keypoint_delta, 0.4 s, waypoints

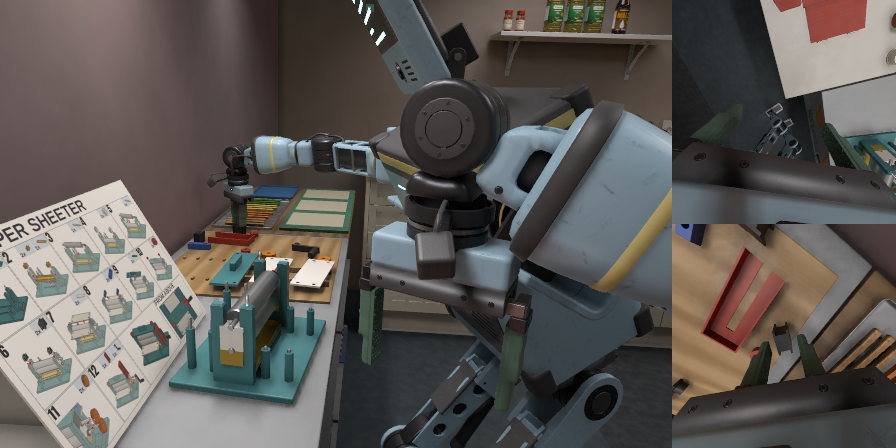R -297 416 1458, 1 100 0, -65 0 76, 37. L 93 232 362, 0 100 0, -85 1 52, 110. Base. Camera 471, 1 27 96, 100 -3 0

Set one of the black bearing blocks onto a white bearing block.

R500512500500500500500500500 L500501500 B500500500
